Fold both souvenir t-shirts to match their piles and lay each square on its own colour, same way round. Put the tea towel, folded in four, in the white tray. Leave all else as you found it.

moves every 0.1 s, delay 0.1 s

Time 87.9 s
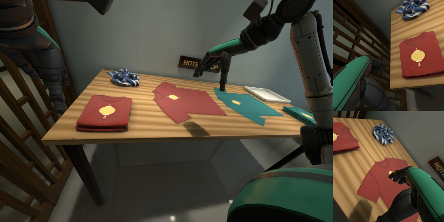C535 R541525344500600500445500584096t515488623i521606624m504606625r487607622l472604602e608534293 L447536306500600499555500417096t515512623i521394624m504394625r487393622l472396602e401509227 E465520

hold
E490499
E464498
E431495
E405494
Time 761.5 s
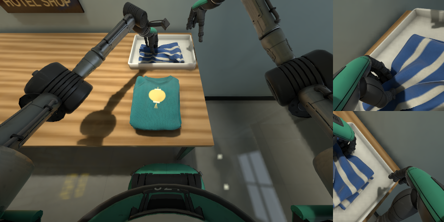C561 R532565391499600499465501594096t515488623i521604625m504606625r487607622l472604603e572544296 L482590395500600503479503402020t515468623i521433625m504433625r487437621l473435610e437551296 E500548

L501502505t500504501i500499500m500499500r500497500l500497500
L501502504t500509500i500494500m500494500r500490500l500491500
L500503504t500505500i500496500m500496500r500495500l500495500
L500503504t500508500i500495500m500495500r500492500l500492499
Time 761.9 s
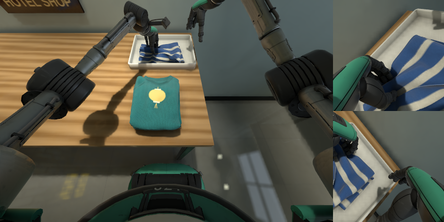C561 R532565391499600499465501594096t515488623i521604625m504606625r487607622l472604603e572544296 L483590397500600503479503402030t515474624i521430625m504429625r487431621l472429610e439549297 E500548

L500502504i500499500m500499500r500498500l500497499
L501503504t500511500i500495500m500495500r500493500l500492500
L501502504t499508500i500498500m500498500r500498500l500496500
L500502503t500512500i500494500m500494500r500493500l500494500
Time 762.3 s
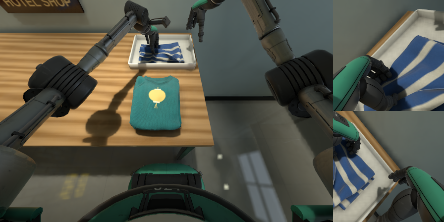C561 R532565391499600499465501594096t515488623i521604625m504606625r487607622l472604603e572544296 L483590399500600503479503402042t515482624i521425625m504425625r487425621l472422609e442548297 E500548

L500502503t500509500i500498500m500498500r500498500l500499500
L500502503t500513500i500493500m500493500r500493500l501496500
L501502503t500508500i500498500m500498500r500498500l500493500
L501502503t500511500i500493500m500494500r500493500
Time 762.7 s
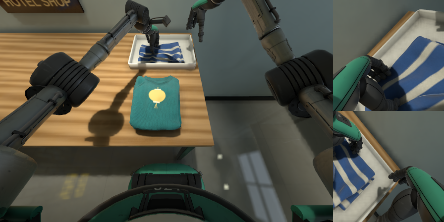C561 R532565391499600499465501594096t515488623i521604625m504606625r487607622l472604603e572544296 L483590400500600503479503402057t515492624i521420625m504419625r487419621l473418609e444546298 E500548

L501502503t501514499i500490500m500490500r500490500l500494499
L500502502t501513499
L500502501
Lt501503500
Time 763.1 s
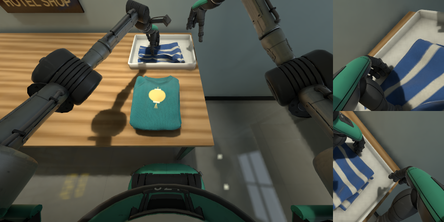C561 R532565391499600499465501594096t515488623i521604625m504606625r487607622l472604603e572544296 L483590401500600502479502402080t515505623i521410625m504410625r487409622l473410608e445545298 E500548

Lt501500501
Lt501497501
Lt501496501
Lt501495501
